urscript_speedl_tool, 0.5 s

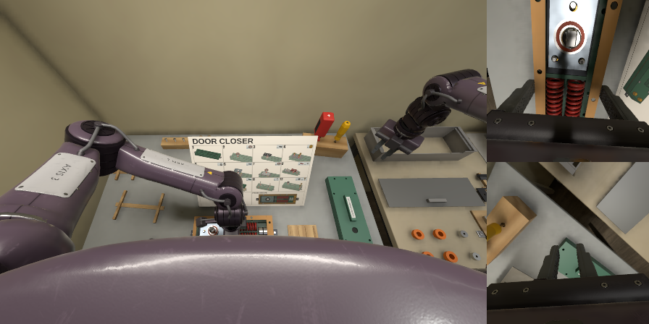R 488 589 373, 0 100 0, 71 1 -71, 26. L -37 712 133, 0 100 -1, -1 1 100, 99. Base. Head 0 60. Camera 768, 0 87 50, 100 0 0

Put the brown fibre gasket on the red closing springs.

speedl(in_tool([0.000, 0.000, 0.000, 0.00, 0.00, 0.00]), a=5) # right
rq_move(195) # right
speedl(in_tool([-0.001, -0.006, 0.036, -0.02, 0.00, 0.00]), a=5) # left
rq_move(49) # left
set_base([0.000, 0.000, 0.000])
set_head([0.00, 0.00])
